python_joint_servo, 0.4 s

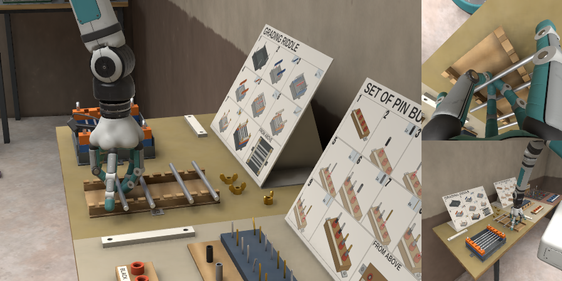R joints 35 54 107 0 18 -29, 448 -275 30, 0 0 -100, 99 -12 0, 7, tips 0 -12 147, 104 -34 137, 6 9 147, -7 9 146, -102 -33 139. Torso joints 861. Base. Camera 146 -1547 578, 34 88 -33, 93 -37 -1
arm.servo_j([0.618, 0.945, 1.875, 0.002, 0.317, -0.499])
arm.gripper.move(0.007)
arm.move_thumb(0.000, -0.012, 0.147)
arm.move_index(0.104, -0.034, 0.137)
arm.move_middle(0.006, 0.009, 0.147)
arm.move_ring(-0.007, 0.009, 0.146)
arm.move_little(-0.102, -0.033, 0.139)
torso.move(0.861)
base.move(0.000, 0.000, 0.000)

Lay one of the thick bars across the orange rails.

arm.servo_j([0.616, 0.836, 1.930, 0.002, 0.368, -0.501])
arm.gripper.move(0.000)
arm.move_thumb(0.000, -0.004, 0.142)
arm.move_index(0.093, -0.030, 0.143)
arm.move_middle(0.002, 0.002, 0.142)
arm.move_ring(-0.003, 0.005, 0.143)
arm.move_little(-0.094, -0.031, 0.143)
